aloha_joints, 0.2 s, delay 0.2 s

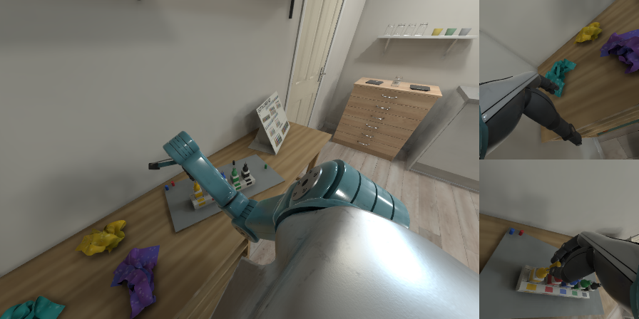R joints 32 14 1 116 -16 -115 38, 488 -371 945, 0 0 -100, 61 -79 0, 5, tips 15 36 124, 24 57 125, 6 56 125. L joints 12 9 -17 144 0 -114 19, 374 179 914, -6 0 -100, -100 0 6, 96, tips 15 12 123, 21 -106 124, 4 -106 125. Torso joints 302. Base. Head -60 38. Camera 113 -75 1370, 39 -68 -61, -87 -50 0
[0.212, 0.160, -0.293, 2.510, -0.006, -1.985, 0.329, 1.00, 0.015, 0.012, 0.123, 0.021, -0.106, 0.124, 0.004, -0.106, 0.125, 0.552, 0.253, 0.021, 2.029, -0.271, -2.003, 0.665, 0.05, 0.015, 0.036, 0.124, 0.024, 0.057, 0.125, 0.006, 0.056, 0.125, 0.302, 0.000, 0.000, 0.000, -1.048, 0.662]

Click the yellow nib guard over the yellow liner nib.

[0.212, 0.160, -0.292, 2.510, -0.006, -1.985, 0.329, 1.00, 0.015, 0.012, 0.123, 0.021, -0.106, 0.124, 0.004, -0.106, 0.125, 0.533, 0.251, 0.026, 2.021, -0.269, -1.978, 0.672, 0.00, 0.016, 0.047, 0.121, 0.023, 0.051, 0.123, 0.006, 0.051, 0.122, 0.302, 0.000, 0.000, 0.000, -1.048, 0.662]
